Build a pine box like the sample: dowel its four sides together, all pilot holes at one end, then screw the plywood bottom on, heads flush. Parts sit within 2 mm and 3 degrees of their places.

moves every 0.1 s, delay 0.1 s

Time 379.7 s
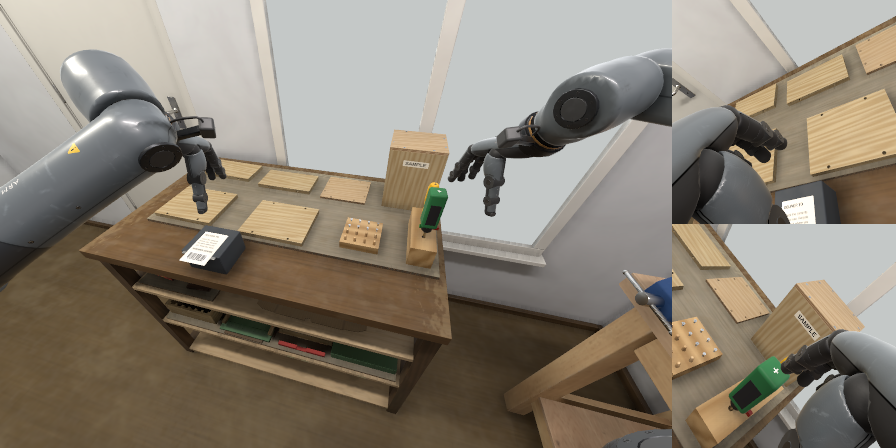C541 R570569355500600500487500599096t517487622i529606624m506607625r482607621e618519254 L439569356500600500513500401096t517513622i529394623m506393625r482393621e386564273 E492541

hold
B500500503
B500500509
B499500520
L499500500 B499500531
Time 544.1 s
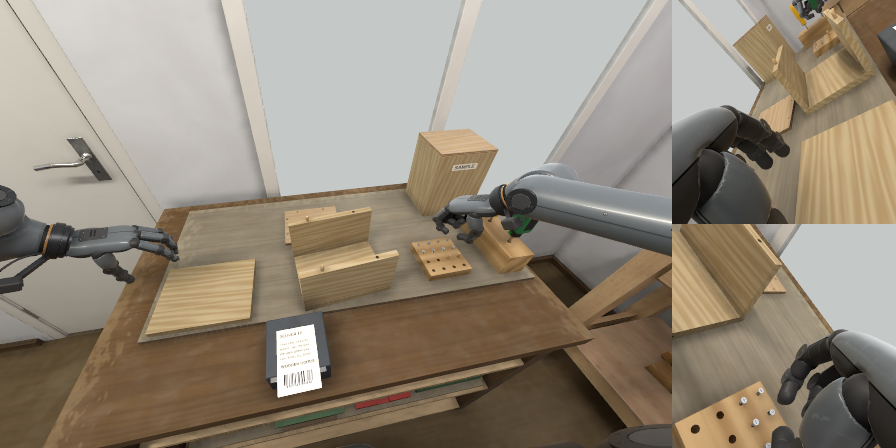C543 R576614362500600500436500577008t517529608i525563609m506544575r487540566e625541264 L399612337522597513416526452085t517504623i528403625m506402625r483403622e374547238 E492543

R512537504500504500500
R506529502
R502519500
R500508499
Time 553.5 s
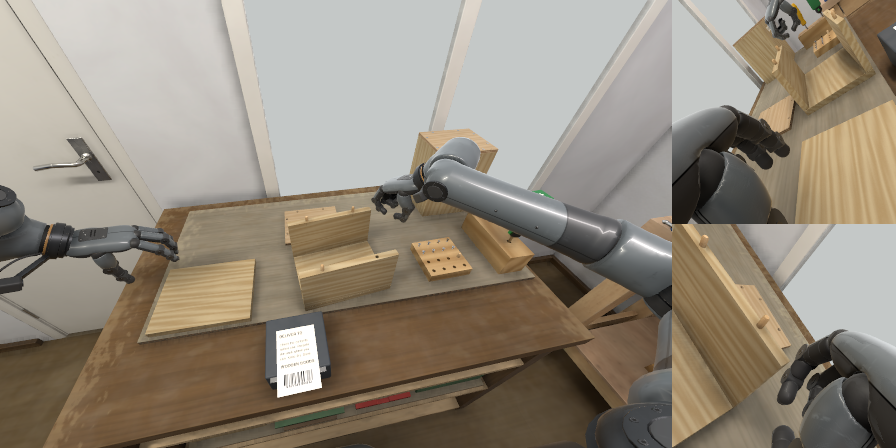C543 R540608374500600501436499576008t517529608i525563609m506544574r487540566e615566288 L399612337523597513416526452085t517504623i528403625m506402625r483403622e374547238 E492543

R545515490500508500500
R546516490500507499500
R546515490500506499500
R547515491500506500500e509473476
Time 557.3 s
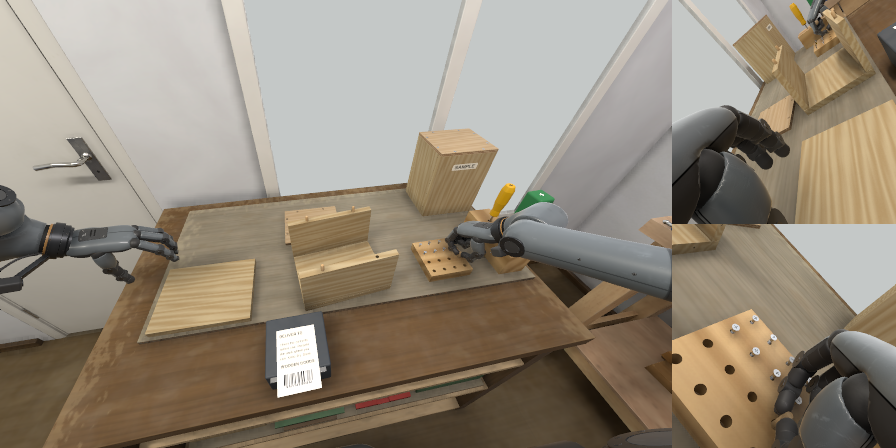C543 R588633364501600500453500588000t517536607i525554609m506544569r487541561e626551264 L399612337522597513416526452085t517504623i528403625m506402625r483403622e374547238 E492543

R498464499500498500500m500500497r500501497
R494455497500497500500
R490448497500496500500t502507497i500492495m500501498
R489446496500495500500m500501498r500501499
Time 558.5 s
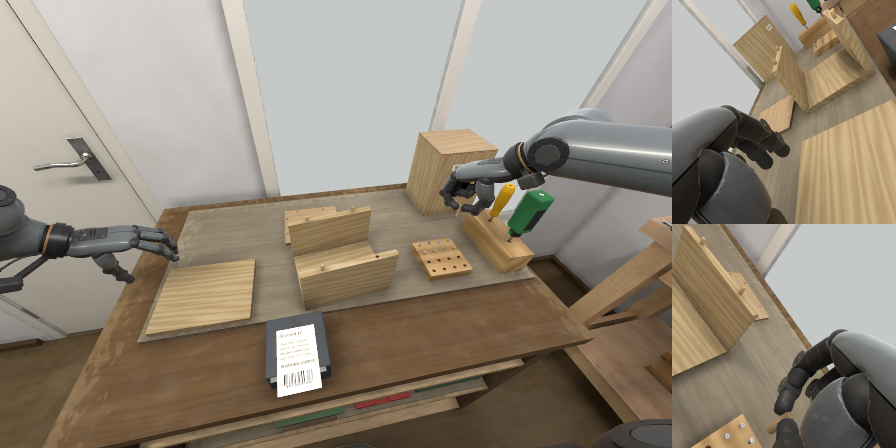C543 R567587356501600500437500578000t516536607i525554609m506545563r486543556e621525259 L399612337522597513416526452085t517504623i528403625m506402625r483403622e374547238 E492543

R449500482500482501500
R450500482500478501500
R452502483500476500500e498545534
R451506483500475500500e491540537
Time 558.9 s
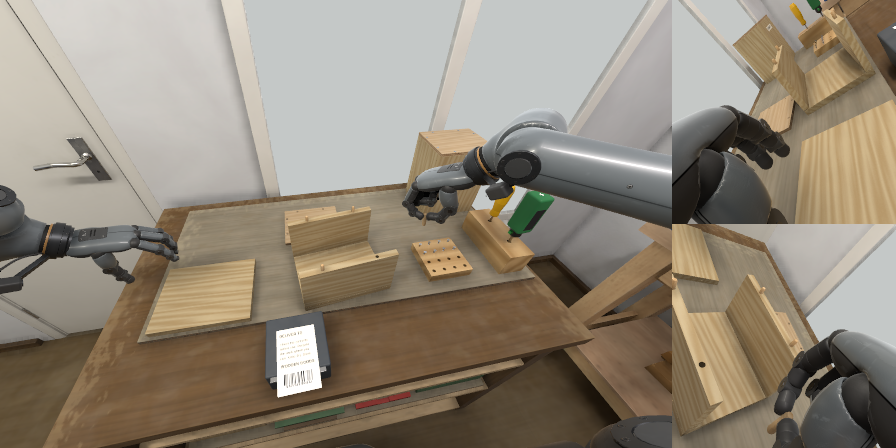C543 R546587349501600500420500560000t516536607i525554609m506545563r486543556e624542268 L399612337522597513416526452085t517504623i528403625m506402625r483403622e374547238 E492543

R457513484500478501500
R466520487500483501500
R478522492500489500500
R490522496500495500500
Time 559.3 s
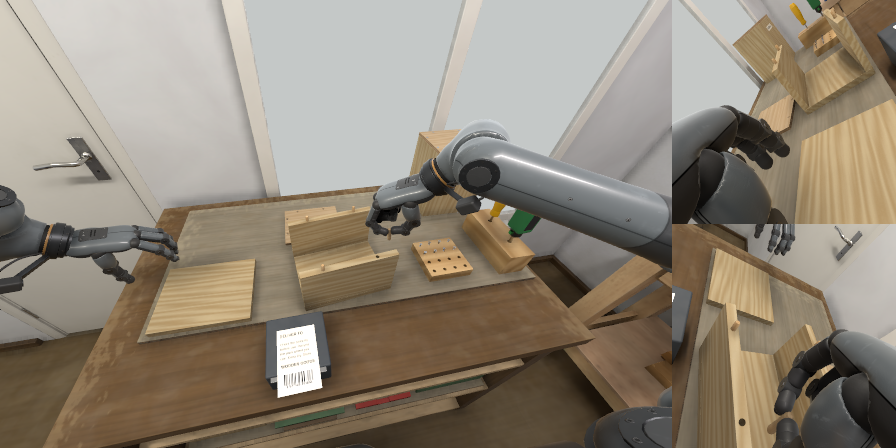C543 R527592342500600501405500531000t516536607i525554609m506545563r486543556e620557281 L399613337522597513416526452085t517504623i528403625m506402625r483403622e374547238 E492543

R497516498
R500508499
R500502500500500500500
hold
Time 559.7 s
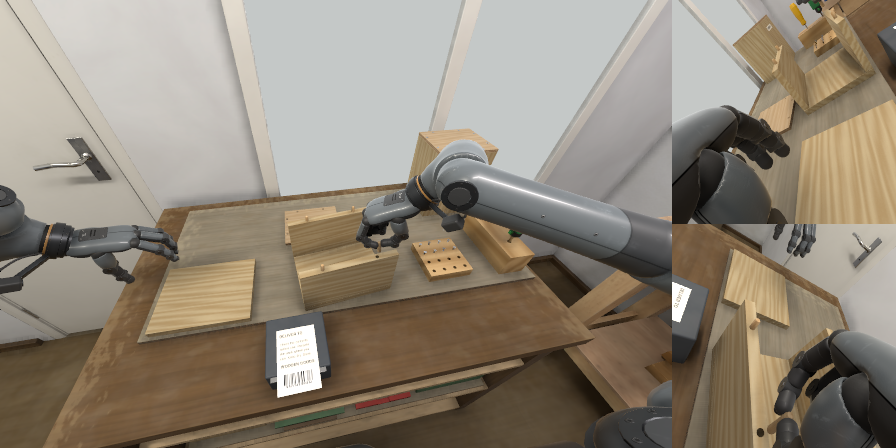C543 R524599341501600501404500527000t516536607i525554609m506545563r486543556e619561283 L399612337522597513416526452085t517504623i528403625m506402625r483403622e374547238 E492543

hold
R499504500
R499508499
R499509499
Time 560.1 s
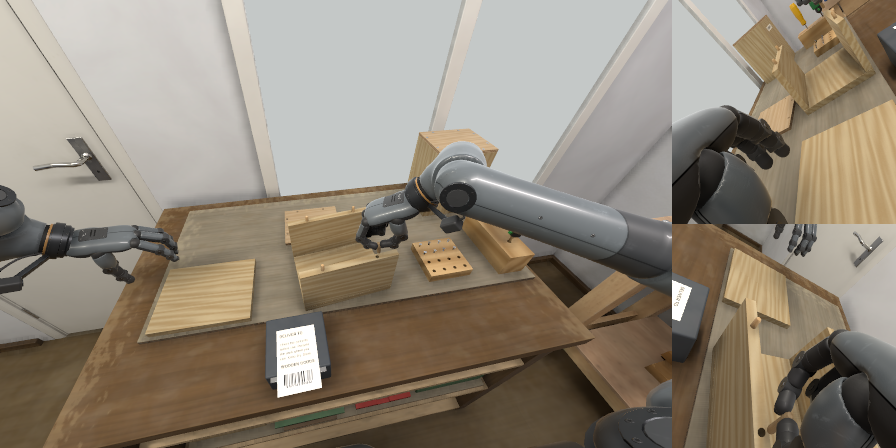C543 R524600341501600500404501526000t516536607i525554609m506545563r486543556e619562283 L399612337522597513416526452085t517504623i528403625m506402625r483403622e374547238 E492543

R500507500
R500506500
R500507500
R500508500
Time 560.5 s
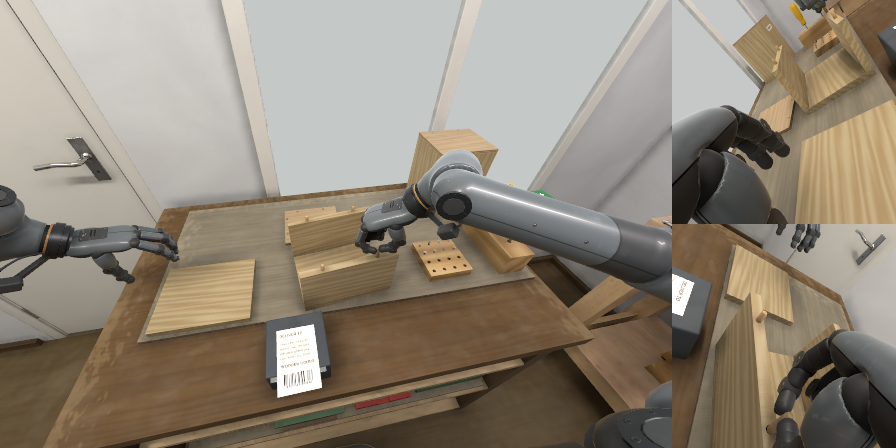C543 R524604341501600500404501526000t516536607i525554609m506545563r486543556e619563283 L399612337522597513416526452085t517504623i528403625m506402625r483403622e374547238 E492543

R500509500
R500509500
R500509499
R500509499
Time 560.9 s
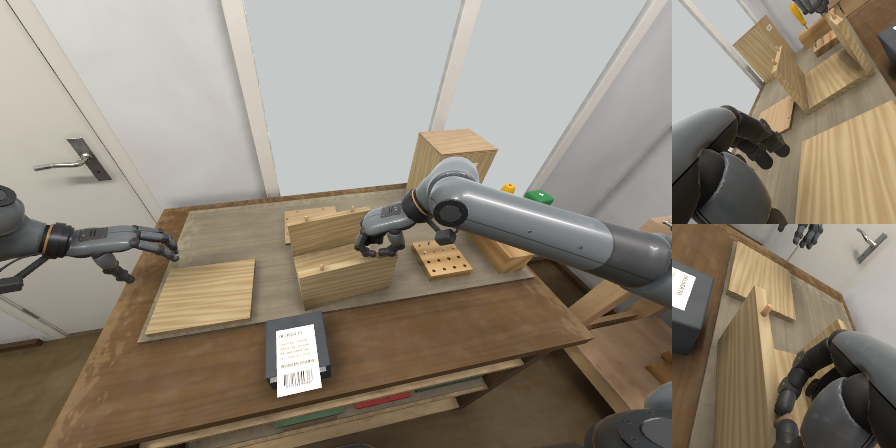C543 R524606341500600501404500527000t516535607i524553609m506545563r486543556e618564283 L399612337522597513416526452085t517504623i528403625m506402625r483403622e374547238 E492543

hold
R500502500
R500499500
R500499500
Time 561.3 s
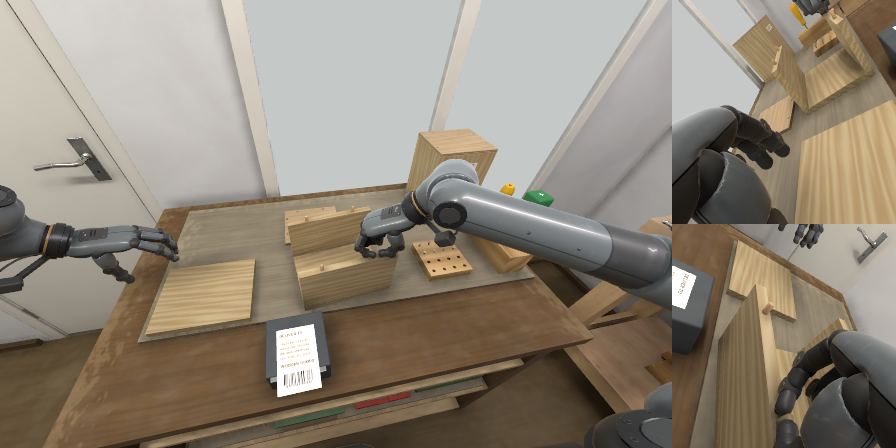C543 R524607341500600501404500527000t516535607i524553608m506545563r486543556e618565282 L399612337522597513416526452085t517504623i528403625m506402625r483403622e374547238 E492543

hold
Rt504511496i499490493
Rt504507498i500493496
hold
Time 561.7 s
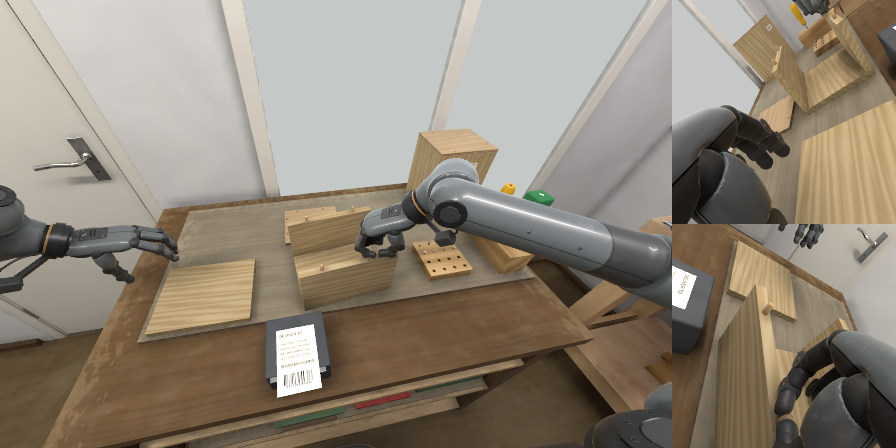C543 R524607341500600501404500527000t516535607i524553609m506545563r486543556e618564282 L399612337522597513416526452085t517504623i528403625m506402625r483403622e374547238 E492543

hold
hold
hold
hold
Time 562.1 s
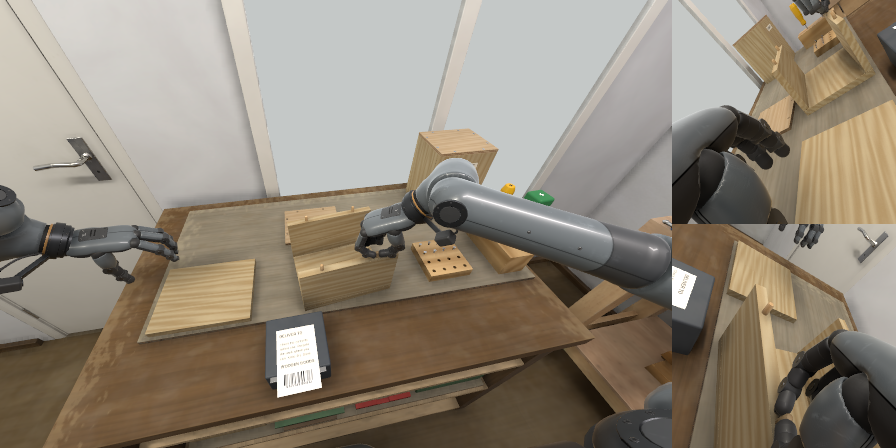C543 R524607341501600501404500526000t517535608i524553609m506545563r486543556e618564282 L399612337522597513416526452085t517504623i528403625m506402625r483403622e374547238 E492543

hold
hold
hold
hold
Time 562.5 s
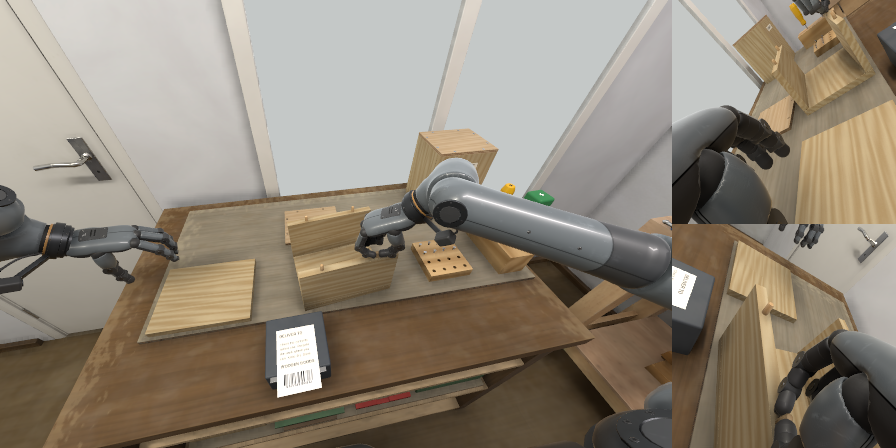C543 R524607341501600500404500526000t517535608i524553609m506545563r486543556e618564282 L399612337522597513416526452085t517504623i528403625m506402625r483403622e374547238 E492543

hold
hold
hold
Rt503507497
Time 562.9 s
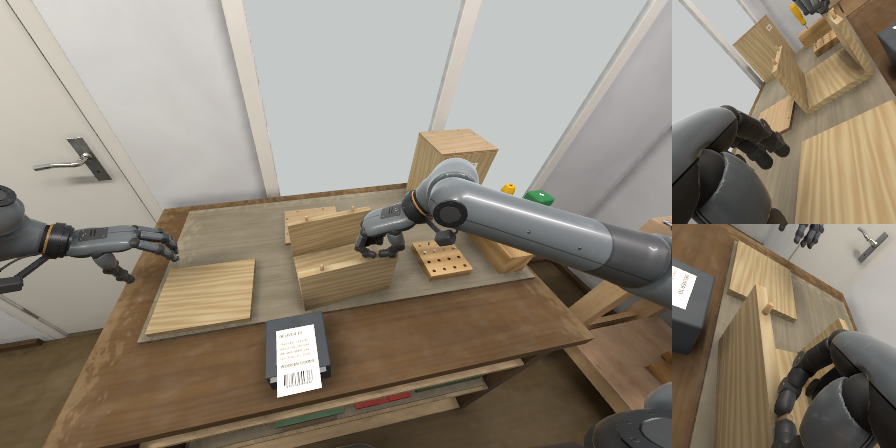C543 R524607341501600501404500526000t517535608i524553609m506545563r486543556e618564282 L399612337522597513416526452085t517504623i528403625m506402625r483403622e374547238 E492543

Rt502503499i500497498
Rt500499500i500501500
hold
Rt500498500i500502500
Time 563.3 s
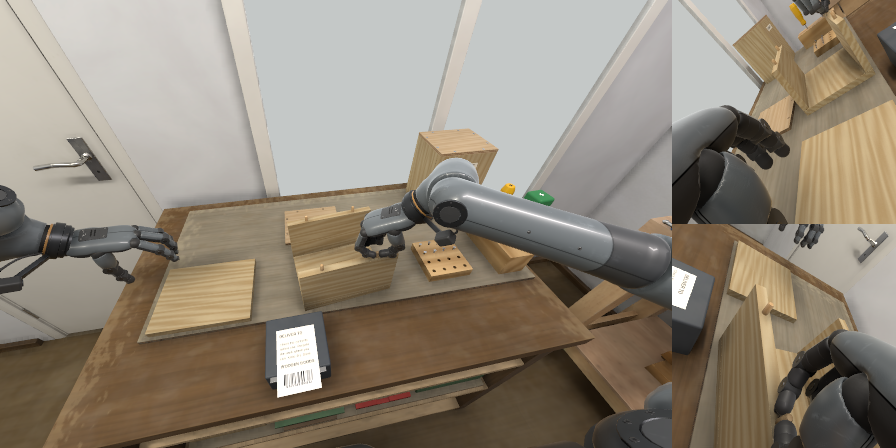C543 R524607341501600500404500526000t517534608i525553609m506545563r486543556e618564283 L399612337522597513416526452085t517504623i528403625m506402625r483403622e374547238 E492543

Rt500498500i500503500
Rt500497500i500504500
Rt501493500i501508500m500499505r500498504
Rt501495500m500498507r500499505
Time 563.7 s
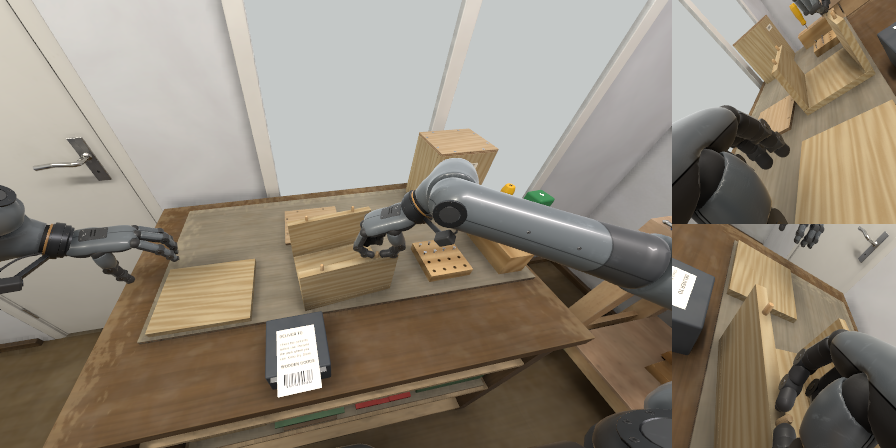C543 R524607341501600501404501526004t517531608i525557609m506545564r486543557e618564283 L399612337522597513416526452085t517504623i528403625m506402625r483403622e374547238 E492543

Rt500499500m500498507r500499505
Rt500502500m500500506r500499505
Rm500501505r500499505
R500499500r500499504
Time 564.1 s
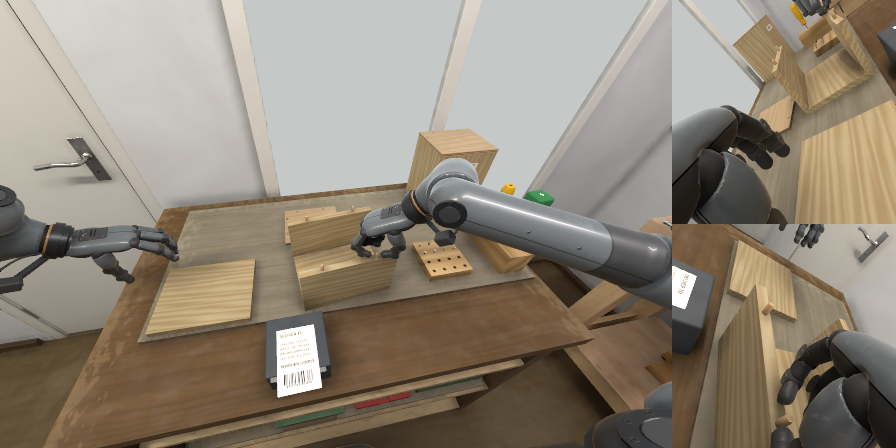C543 R524607341501600501404501526008t517528608i525563609m506543572r487541563e618564283 L399612337522597513416526452085t517504623i528403625m506402625r483403622e374547238 E492543

R500494500
R500488500
R498484500
R494481500500500501500
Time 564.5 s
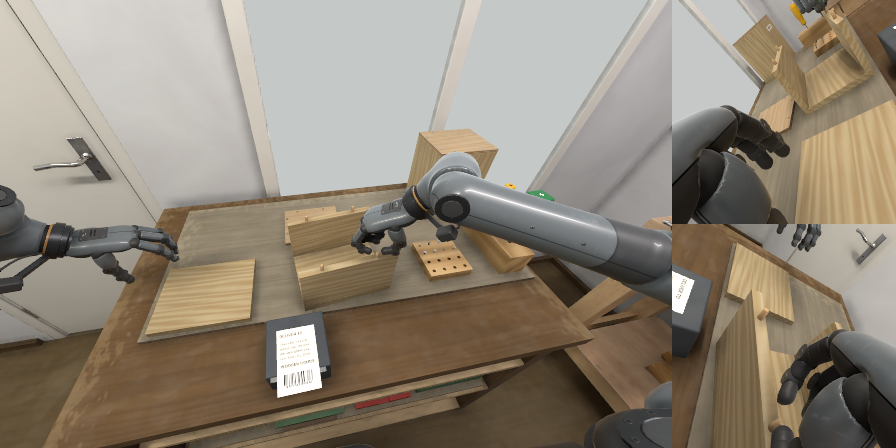C543 R524603341501600501404501526008t517529608i525563609m506544575r487540566e618564283 L399612337522597513416526452085t517504623i528403625m506402625r483403622e374547238 E492543

R483483501500499502500
R470488501500499503500
R459493502501499504500
R452494503501498505500
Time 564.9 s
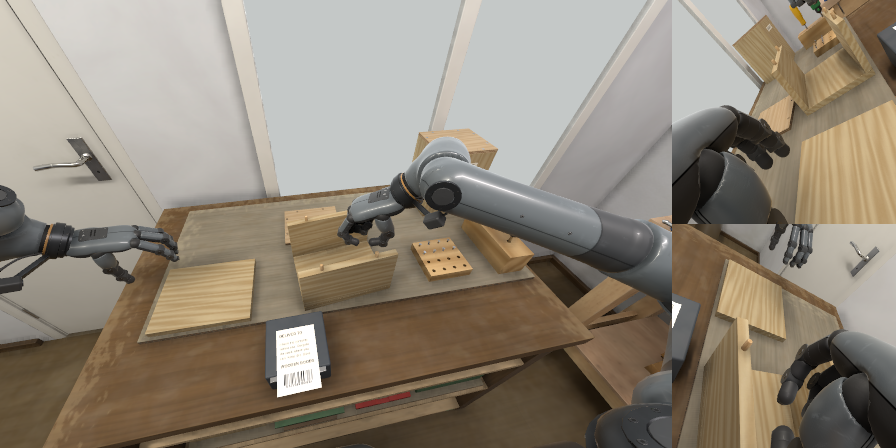C543 R514597342498600501403497526008t517529608i525563609m506544575r487540566e615565288 L399612337522597513416526452085t517504623i528403625m506402625r483403622e374547238 E492543

R448494503501498505500
R447494503501498505500
R447495502502499505500
R448495502502499506500
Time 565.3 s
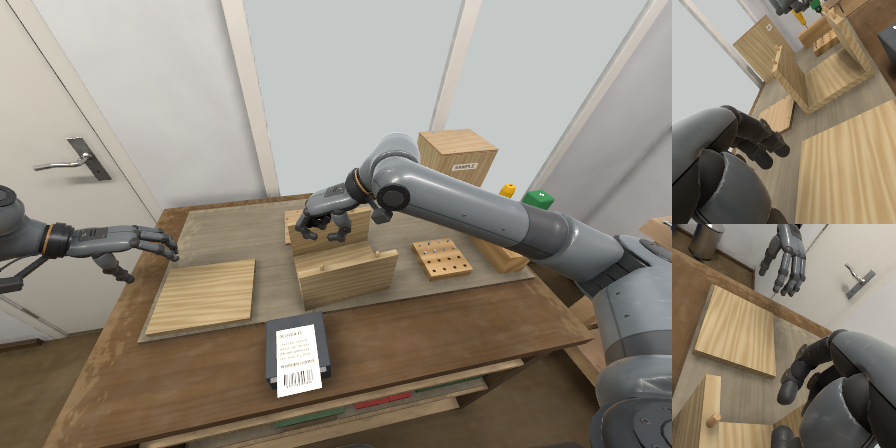C543 R492595343491600502403491522008t517529608i525563609m506544575r487540566e601572301 L399612337522597513416526452085t517504623i528403625m506402625r483403622e374547238 E492543

R447494502502498506500
R447495503501498506500
R447495503501499505500
R447495503502499505500e460500515
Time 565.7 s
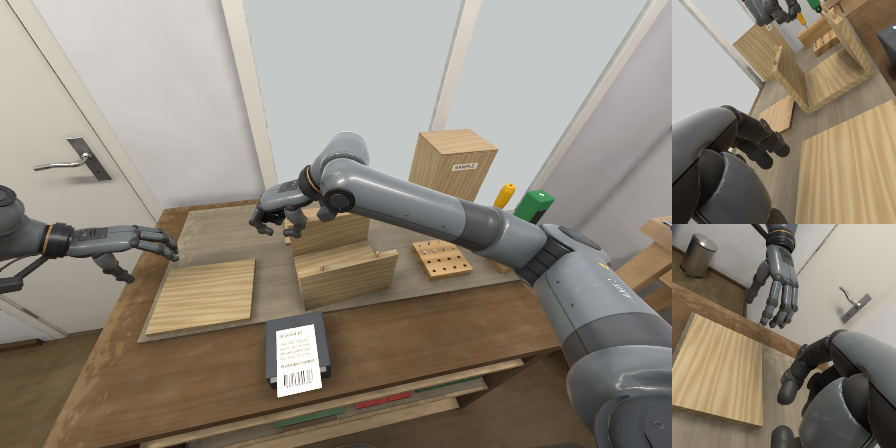C543 R469593344483599503403483520008t517529608i525563609m506544575r487540566e584575311 L399612337522597513416526452085t517504623i528403625m506402625r483403622e374547238 E492543

R449494503502498506500
R449494503502498506500
R462496502501499505500
R482499501
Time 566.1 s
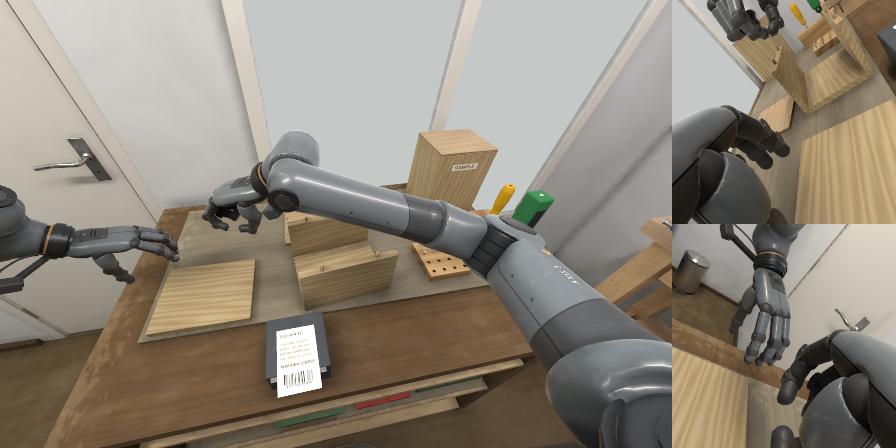C543 R447590345476597504404476517008t517529608i525563609m506544575r487540566e566575317 L399613337522597513416526452085t517504623i528403625m506402625r483403622e374547238 E492543

hold
hold
hold
hold
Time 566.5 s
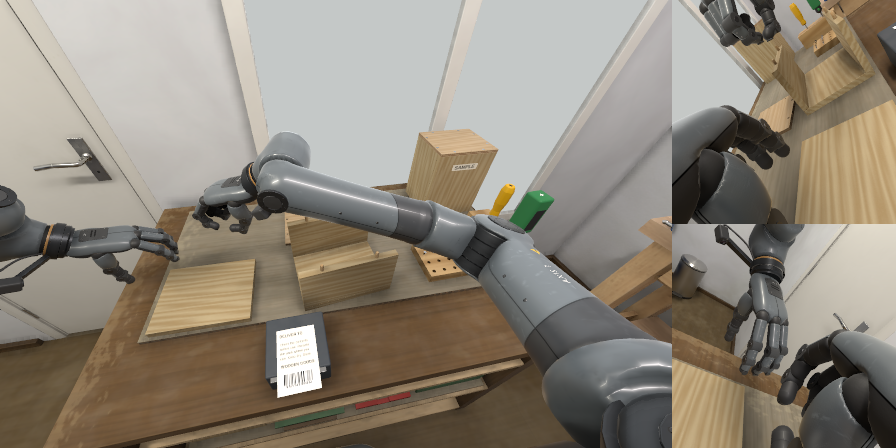C543 R444590345475597505405474517008t517529608i525563609m506544575r487540566e562575317 L399613337522597513416526452085t517504623i528403625m506402625r483403622e374547238 E492543

hold
Rt500497504i500506506m500500505r500499502
Rt499485513i501519515m500504523r501498515
Rt499470515i503534515m500527543r500510540
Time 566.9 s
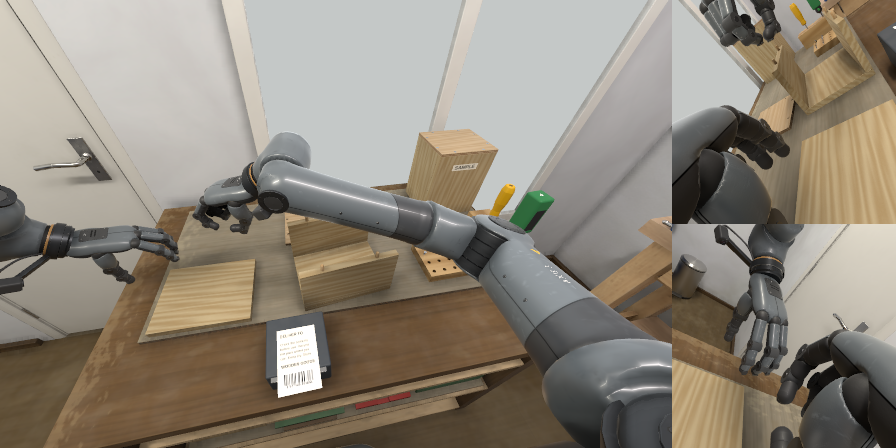C543 R445590345475597505405474517011t517527610i526566613m506544578r487540568e563575317 L399613337522597513416526452085t517504623i528403625m506402625r483403622e374547238 E492543

Rt500465510i503535507m500552544r497550552
Rt501473502i502521500m500558526r495566538
Ri501510498m500535507r495555514
Rt500494498m500518499r498524500
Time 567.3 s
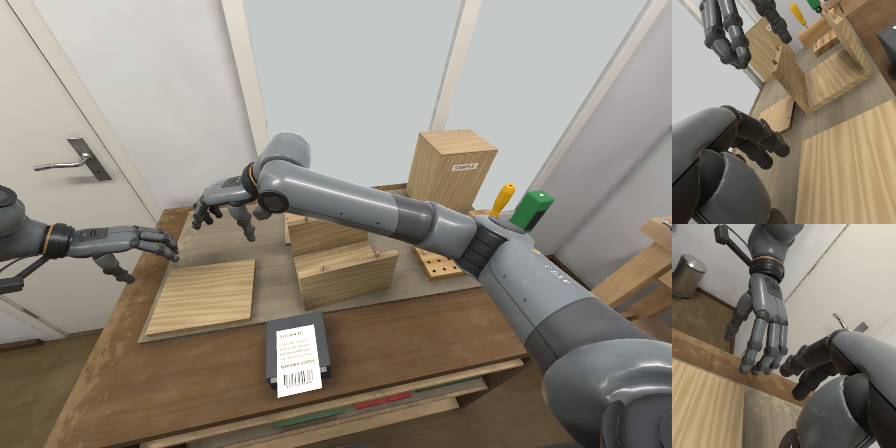C543 R445590345475597505405474517093t517491623i529603624m506597626r484590623e563575317 L399613337522597513416526452085t517504623i528403625m506402625r483403622e374547238 E492543

Rt500497499r499509498
hold
Rt500504501i500496501m500499500r500500499
R498513499500497500500t500509502i499491501m500495500r500495500 L501507500
